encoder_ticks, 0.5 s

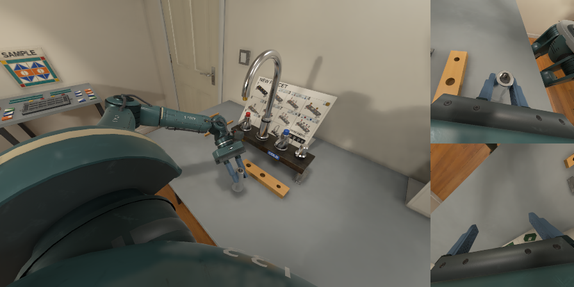R joints 138 55 -112 95 -62 106 -117, 418 -308 394, 0 1 -100, 42 91 1, 110. L joints 67 72 -88 98 -44 67 -96, 378 245 97, -17 -77 -62, -98 21 0, 30. Torso joints 456. Base. Head 47 40. Camera 87 62 534, 52 56 -64, 73 -68 0
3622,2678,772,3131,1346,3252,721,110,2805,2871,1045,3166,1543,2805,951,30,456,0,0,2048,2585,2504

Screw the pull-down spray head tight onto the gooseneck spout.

3622,2679,772,3132,1346,3253,721,110,2875,2819,1103,2925,1573,2976,952,23,456,0,0,2048,2583,2504
